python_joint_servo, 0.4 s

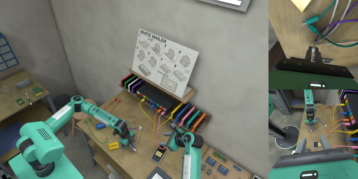R joints 93 60 -69 92 -49 87 -66, 580 -272 348, -4 72 -69, 97 20 16, 51. L joints 78 23 -91 102 79 -58 -3, 547 -68 41, 8 -47 -88, 99 15 1, 11. Torso joints 531. Base. Camera 72 -541 1256, 52 50 -69, 69 -73 -1
right.servo_j([1.616, 1.046, -1.202, 1.605, -0.855, 1.516, -1.147])
right.gripper.move(0.051)
left.servo_j([1.365, 0.403, -1.592, 1.773, 1.377, -1.016, -0.047])
left.gripper.move(0.011)
torso.move(0.531)
base.move(0.000, 0.000, 0.000)

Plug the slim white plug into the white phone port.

left.servo_j([1.401, 0.431, -1.524, 1.798, 1.467, -1.041, -0.003])
left.gripper.move(0.000)
